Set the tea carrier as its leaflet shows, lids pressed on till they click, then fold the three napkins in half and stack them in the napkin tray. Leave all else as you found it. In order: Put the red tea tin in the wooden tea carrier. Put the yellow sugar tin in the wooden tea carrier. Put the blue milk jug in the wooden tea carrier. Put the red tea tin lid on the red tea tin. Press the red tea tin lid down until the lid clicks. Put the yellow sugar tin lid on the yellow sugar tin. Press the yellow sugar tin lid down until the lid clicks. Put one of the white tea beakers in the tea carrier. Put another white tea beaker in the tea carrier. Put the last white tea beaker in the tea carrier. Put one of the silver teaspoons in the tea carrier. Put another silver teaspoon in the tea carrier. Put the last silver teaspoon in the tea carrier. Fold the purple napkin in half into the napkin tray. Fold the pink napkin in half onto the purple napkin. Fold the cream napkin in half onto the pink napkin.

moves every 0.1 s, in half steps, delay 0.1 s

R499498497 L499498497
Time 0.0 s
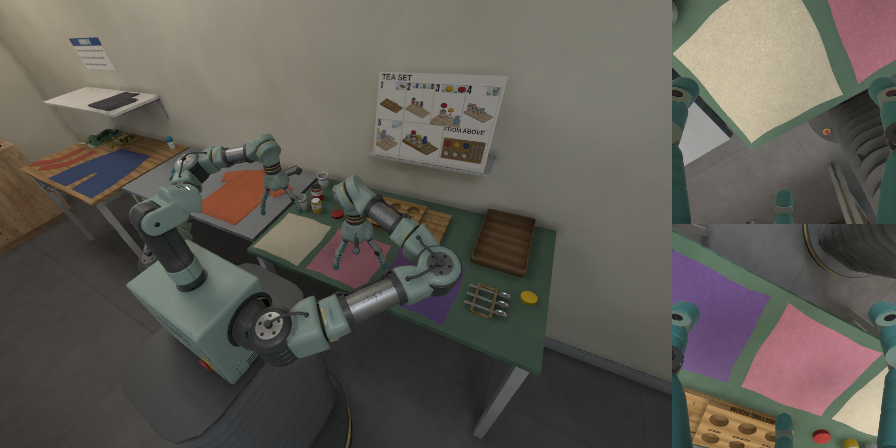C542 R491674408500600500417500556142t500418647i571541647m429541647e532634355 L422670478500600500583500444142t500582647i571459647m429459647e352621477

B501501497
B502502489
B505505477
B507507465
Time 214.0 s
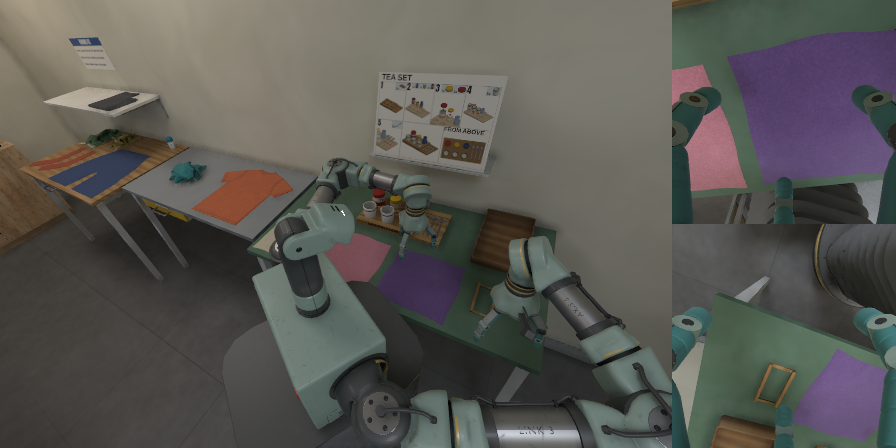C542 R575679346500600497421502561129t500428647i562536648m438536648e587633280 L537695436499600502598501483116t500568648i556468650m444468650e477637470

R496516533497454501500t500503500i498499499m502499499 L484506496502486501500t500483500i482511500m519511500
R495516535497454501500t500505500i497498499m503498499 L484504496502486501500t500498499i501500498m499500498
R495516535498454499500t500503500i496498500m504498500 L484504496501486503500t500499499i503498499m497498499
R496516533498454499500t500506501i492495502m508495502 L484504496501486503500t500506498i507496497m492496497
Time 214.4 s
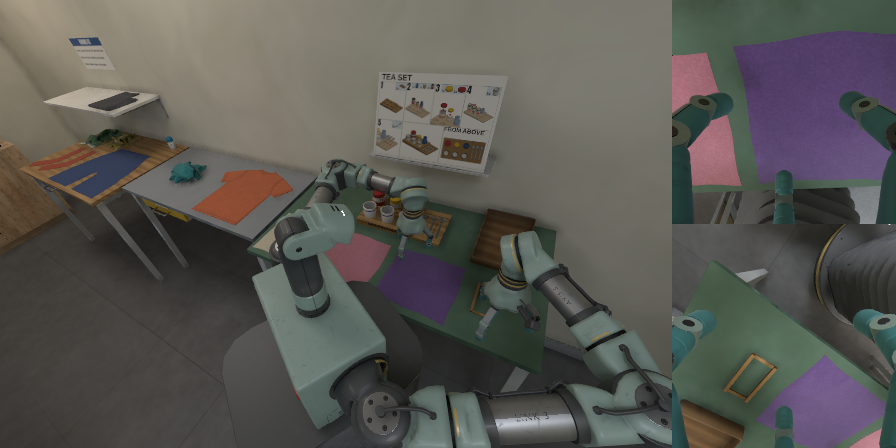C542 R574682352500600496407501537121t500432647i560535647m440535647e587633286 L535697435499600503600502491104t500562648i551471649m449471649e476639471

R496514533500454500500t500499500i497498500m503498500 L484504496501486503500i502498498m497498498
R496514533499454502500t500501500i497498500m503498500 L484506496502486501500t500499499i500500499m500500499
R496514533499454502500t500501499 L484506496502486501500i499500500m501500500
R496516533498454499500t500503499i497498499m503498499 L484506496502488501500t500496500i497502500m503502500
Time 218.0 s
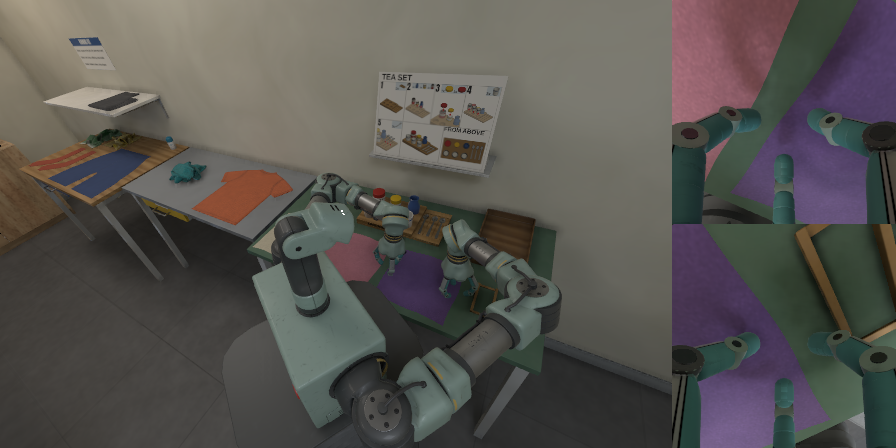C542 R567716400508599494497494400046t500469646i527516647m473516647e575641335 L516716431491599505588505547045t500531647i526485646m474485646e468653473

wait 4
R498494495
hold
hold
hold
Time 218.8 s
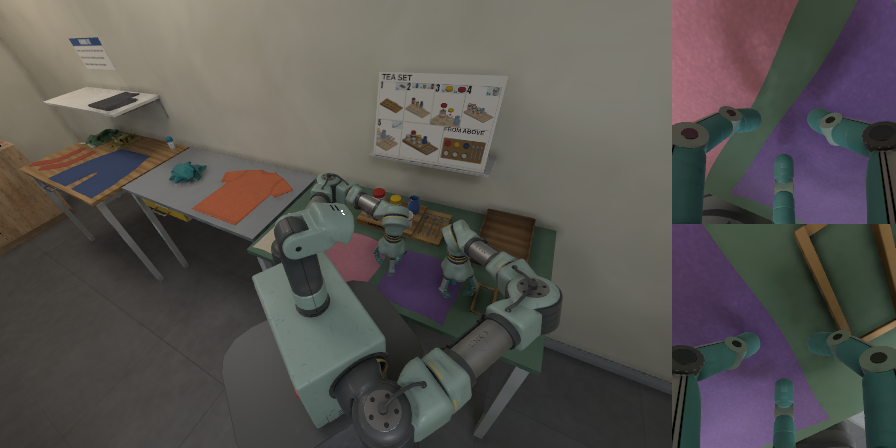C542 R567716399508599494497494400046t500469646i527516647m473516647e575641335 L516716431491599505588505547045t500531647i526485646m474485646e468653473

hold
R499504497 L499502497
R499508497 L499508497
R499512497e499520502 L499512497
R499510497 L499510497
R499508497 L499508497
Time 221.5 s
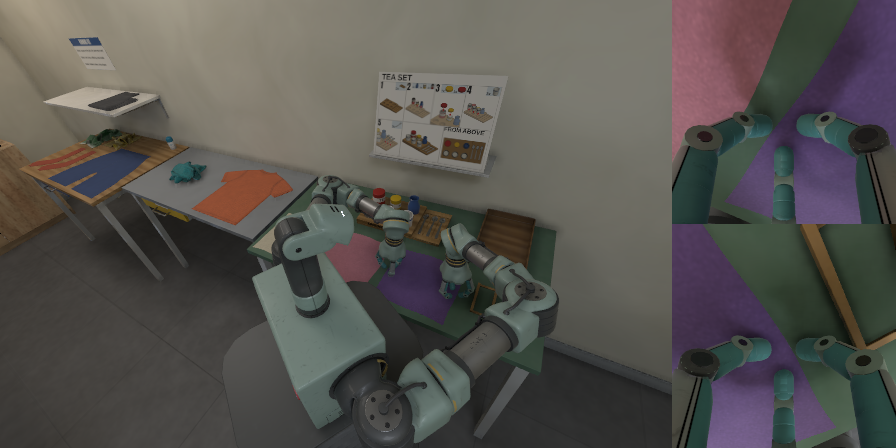C542 R567719400509599494497494400025t500479646i518511647m483510646e575644336 L517719431491599505588505547026t500521646i518489646m482489646e468655472

Rt500472503i474485488m524486489 Lt500516501i480512494m520511494
Rt500503493i453473472m546474473 Lt500502495i457525479m543525479
Rt500505499i508505502m492505502 Lt500508501i493504502m507504502
Rt500510499i516513504m485512504 Lt500495501i515489503m485490503
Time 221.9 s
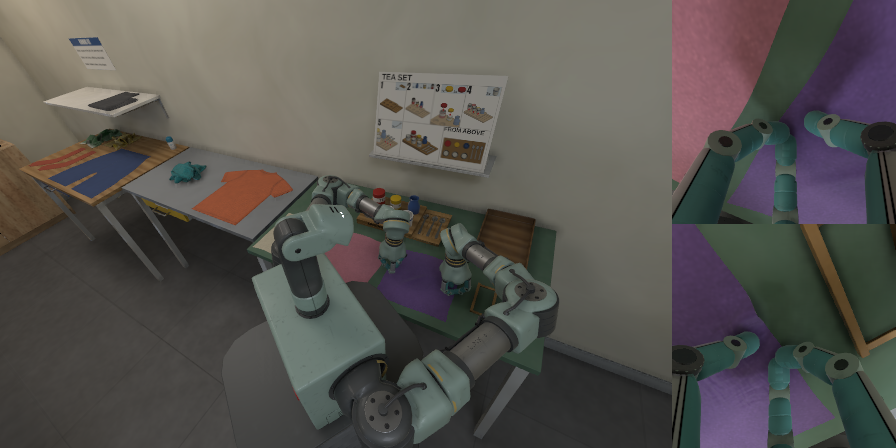C542 R566719400508599494497495400012t500473645i505495643m495495643e575644336 L517719430491599505588505547010t500526644i505503644m495503644e469655472

Rt500502503m485515503 L499498497i516487501m484487501
Rt500500502i509507502m491507502 Li511491500m487489500
Rm496504501 Lt500497500m495495500
Rt500499501m498503501 Lt500497500
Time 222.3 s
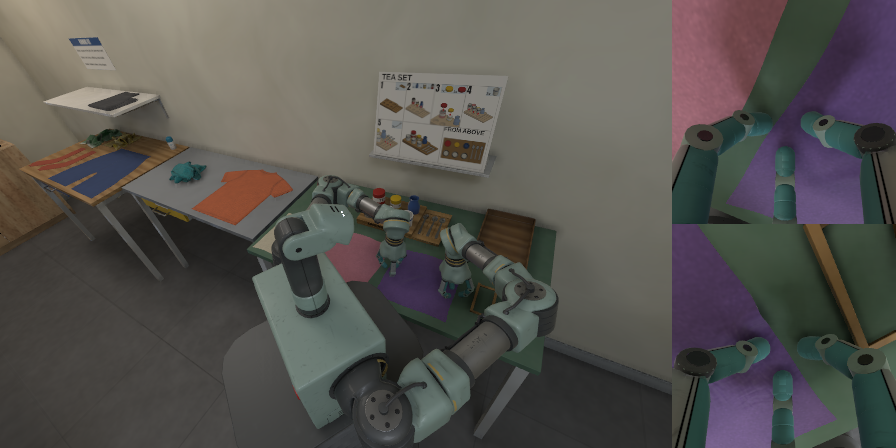C542 R566719400509599495497495400028t500478647i520511646m481510646e575644336 L517719431492600506588504547030t500525647i519490647m480489646e469655472

Rm498503501 Lt500496500
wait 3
Rt500498501 Lt500496499
R500498496 L495500496
R500494496 L495494496t500497498
R500490496t500496500i501501500m497502501 L497490497t500499498i502499500m499500500
R501486498m498501500 L498486499501498503500t500502499
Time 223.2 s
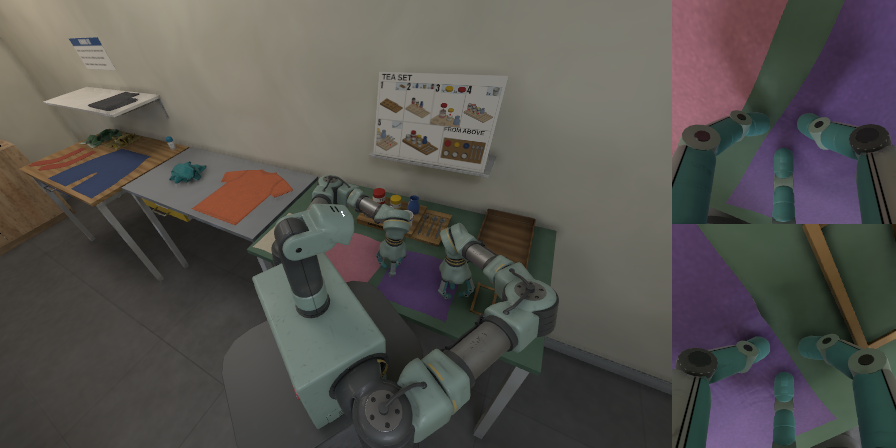C542 R566719400508599494497495400030t500477647i520511647m480512647e575644336 L517719431492600505588505547029t500521647i519489647m480488646e469655472

R501486498501500498500t500497500i503502500m498501500 L498486499t500506501i503498500m497499501
Rt500499500 Lm497498500
R500492500499498497500t500497500i504502500m497501500 L497492497t500506501i504498500m496497500
Ri503502500 L496494499501498503500i503498500
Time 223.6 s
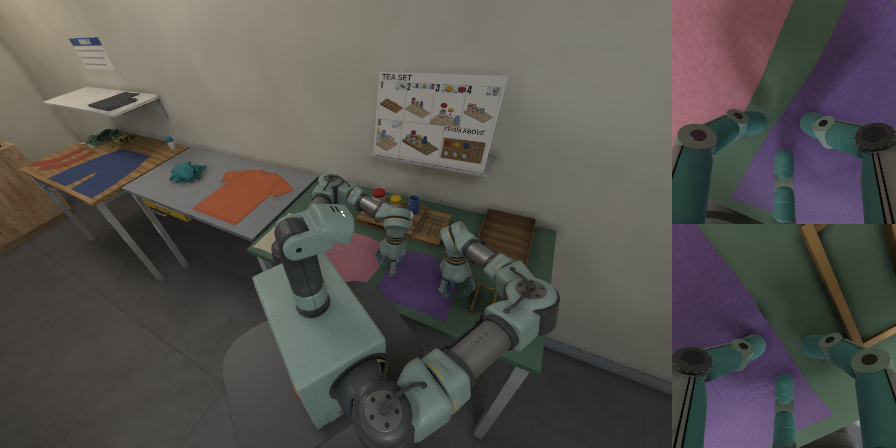C542 R566717400509599494497495400037t500474647i522513647m477514647e575643336 L517717431491599506588505548035t500525646i522487647m478487647e469654472

R500494500499498497500t500495500i504503500m496502500 Lt500505500i505497500m495497500
R501496498 L496496499
R503496499499498497500t500495500i505503500m495503500 L494496498501498503500t500505500i505497500m495498500
Li503498500
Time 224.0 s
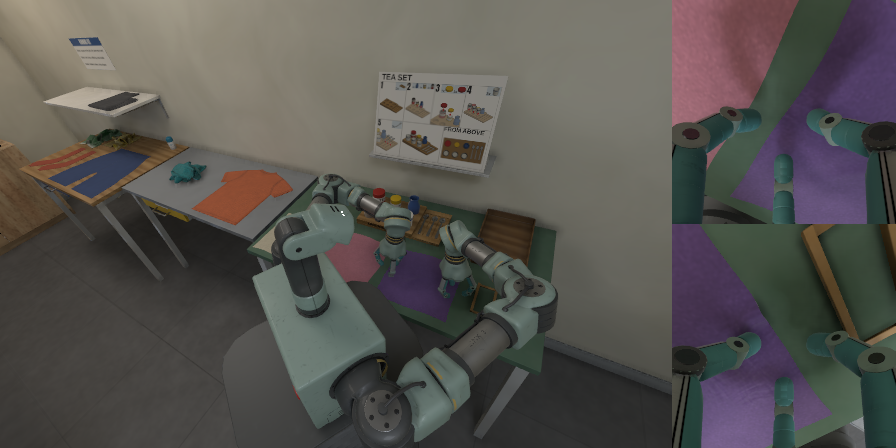C542 R567717400510599494498494400046t500469647i526516647m474515647e574642337 L517717431489599506587506549046t500531647i527485647m473484647e469654472

R500496500499498497500t500495500i505502500m495503500 L496496499t500505500i504497500m496498500
R500496500 L496496499502500501500i503498500m497498500
R500494500499498497500t500495500i504502500m495503500 L496496499504498501500t500505500i505498500m495497500
Rm497502499 L496496499
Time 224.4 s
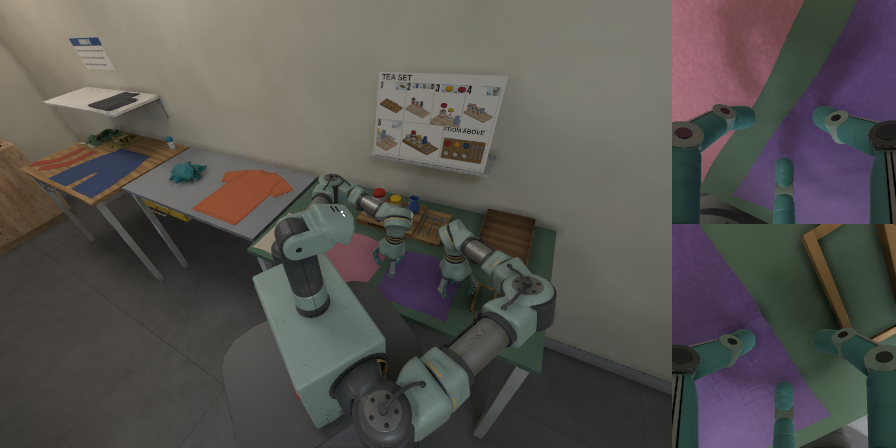C542 R567717401511599493499493400057t500463647i531518647m469518647e574642337 L516717431488599506587507549056t500536647i531482647m469482647e469653472

R501496498499498497500t500496499i504503499m496502499 L496496499501498503500t500505500i504498500m496498500
R501496498i503502500 Lt500503500
Rt500497500i503502500m497502500 L498496499t500503500i503498500m498498500
R500496500t500498500 L498496499502500501500
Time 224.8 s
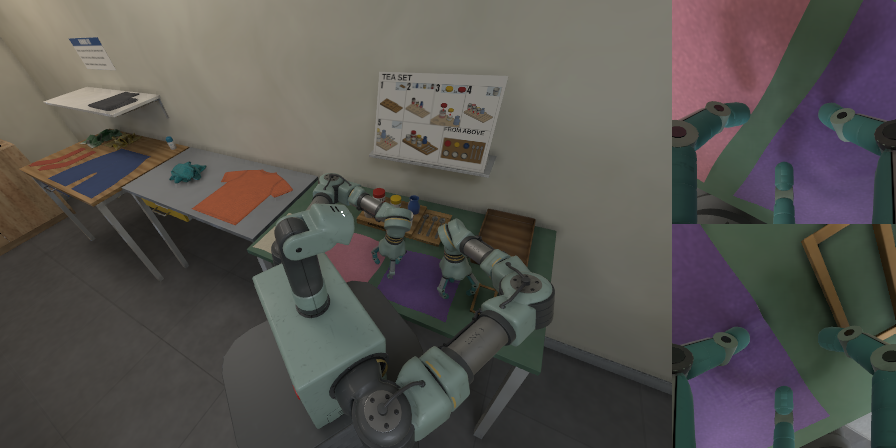C542 R567716401513599492499493400066t500459646i535521646m464520646e573641338 L515717431487599507586508550066t500541647i536480647m464480647e470653472

Li501499500m499499500
hold
L499496497
hold
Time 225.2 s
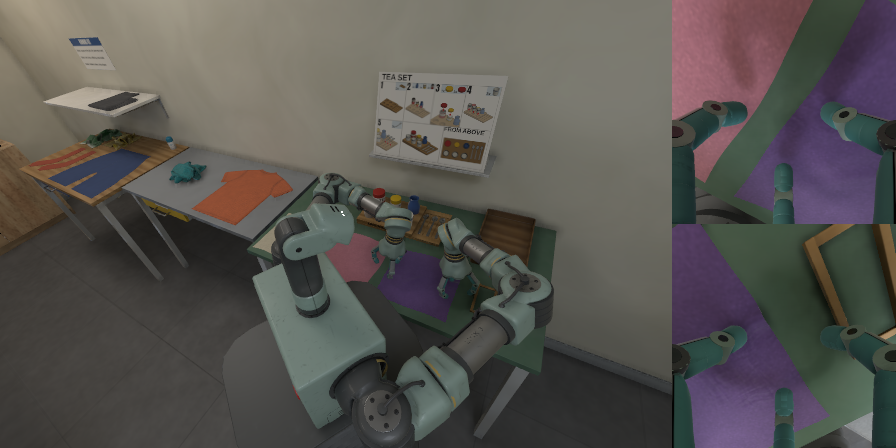C542 R568716401513599492500492400070t500457646i537521647m463522646e573641338 L515716431487599508586508550069t500543647i537479647m463479647e470653472

hold
R499504497 L499502497
R499508497 L499508497
R499512497 L499512497
R499510497 L499510497
R499508497 L499508497
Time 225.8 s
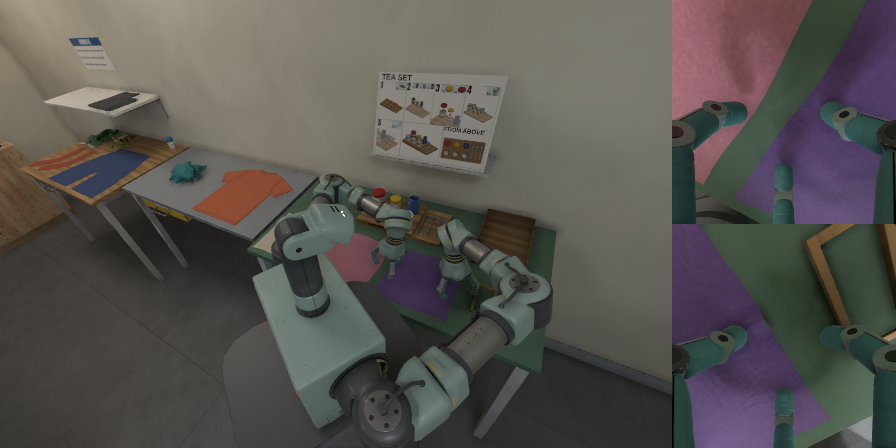C542 R568717401513599492499492400070t500457646i537521647m463522646e573642339 L515718431487599508586508550069t500543647i537479647m463479647e470654472

R499504497
hold
Rt500503500i498499500m502498500 Lt500499500i499500500
Rt500510498i487492497m513492498 Lt500491498i489507497m511507498
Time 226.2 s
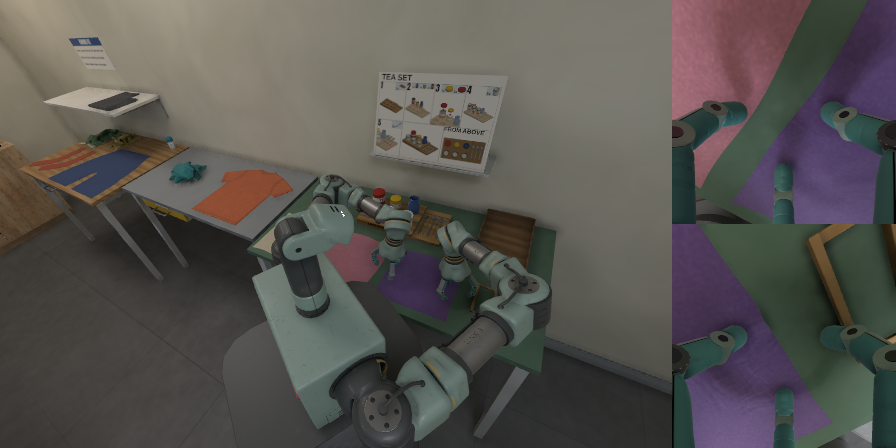C542 R568719401513599492499492400070t500457646i537521647m463522646e573643339 L515719431487599508586507550069t500543647i537479647m464479646e470654472

R499502497t500522494i473485490m526485491 L501500496t500481495i477513492m522513493
R498500499t500532488i462478480m538478480 Lt500470490i465520484m535521484
R496498500t500525491i472484485m528483485 L502498494t500474490i470517485m530517484
Rt500485506i519511509m482510509 L501498496t500512505i515491507m485491507
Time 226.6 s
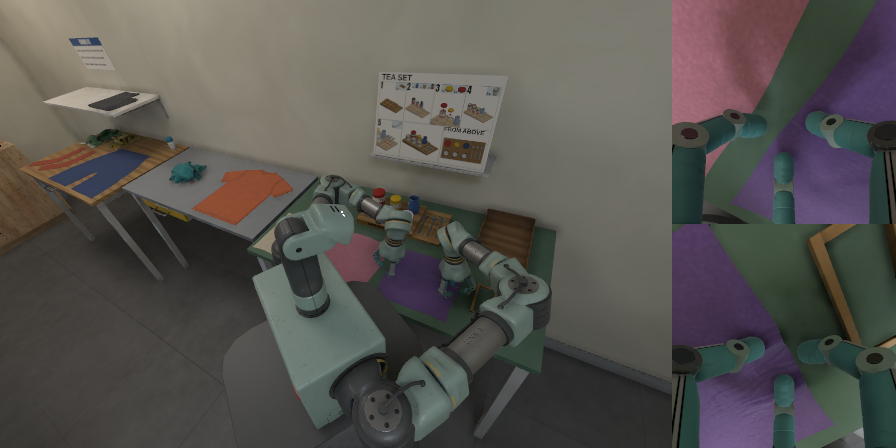C542 R568719401513599492499492400017t500479641i512507638m487508638e573643339 L515719431487599508586508550024t500523642i516491640m484491640e470654472

R494498498t500479510i522515513m479514513 L501498496t500519509i522487512m478486512
R496498499t500482507i521513510m480513510 L501498496
R496498500t500499501i506504502m494504502 L504498495t500503501i506496502m494496502
R496500500t500485503i495498499m503498499 Lt500516502i496502499m504502499
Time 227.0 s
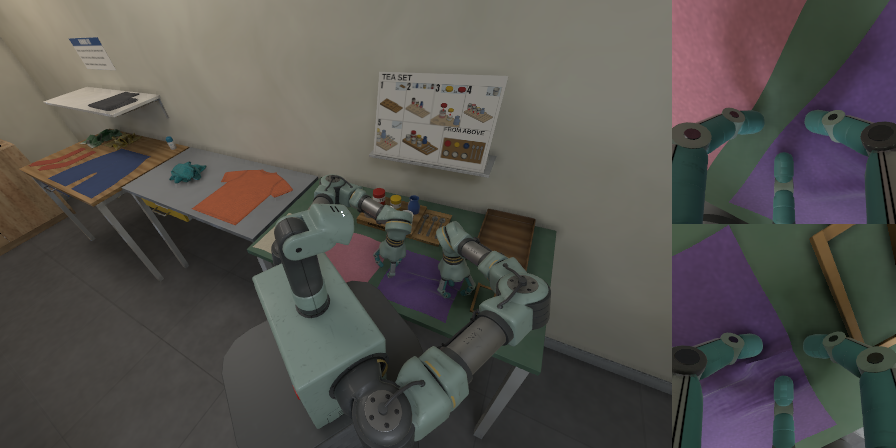C542 R567719401513599493499493400042t500470646i526515646m476514646e573643339 L516719431487599508586507550043t500529646i526485646m474485646e471655472

Rt500478502i478488490m520488491 L504500495t500521502i479512491m520512491
R496502500t500511493i450471472m549472472 L503500497t500488493i451528472m548528473
R496504500498498499500i458475476m543476476 L505502498t500480491i456526473m544526473
R496502500t500522491i471484482m529484481 L505502498499498502500t500479491i472516482m528516482
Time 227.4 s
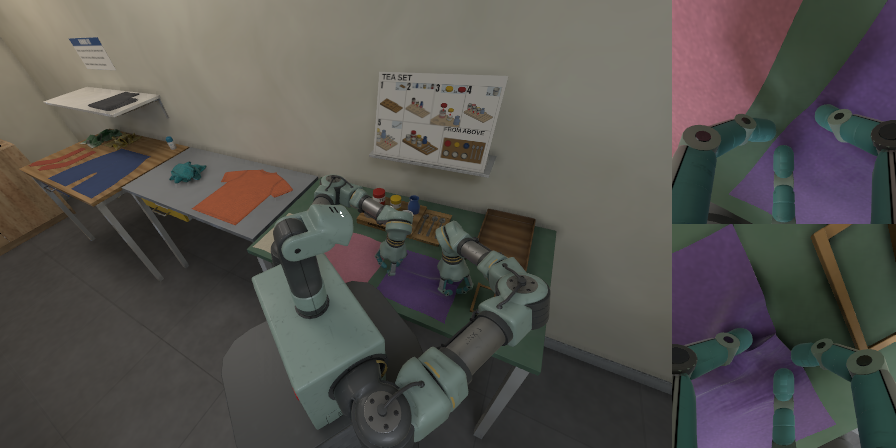C542 R566719402513599493499493400017t500463647i506503639m494502639e572643339 L516719430487599508586507550017t500536646i506497639m494497638e471655472

R494498500t500492505i510512507m491512507 Lt500492497i471507484m528508484
Rt500500505i519521506m480519506 L500496494t500502507i517484507m484482507
R494496498t500495505i515519505m485520505 Lt500508506i513481506m487482506
Rt500501502i508508502m492510502 L501498496t500503504i512483504m488484504
